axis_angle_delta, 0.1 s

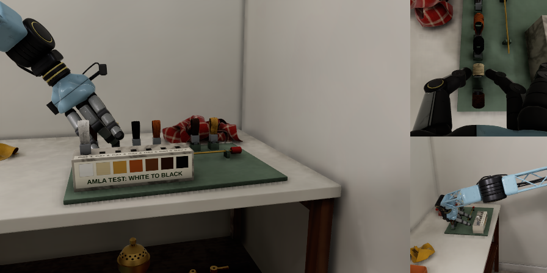R 789 -417 64, -16 -58 -80, -97 26 0, 30, tips 0 -28 176, 30 125 157, 0 25 178, -30 125 157. Camera -51 -203 246, 85 -49 -22, -50 -87 0

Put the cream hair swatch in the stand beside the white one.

position: 0.1 0.0 -0.5; rotation: 0.31 -0.83 0.47 0.2; gripper: 2.1; thumb: 0.0 0.4 0.0; index: 0.0 -0.1 0.0; middle: 0.0 -0.4 0.0; ring: 0.0 -0.1 0.1
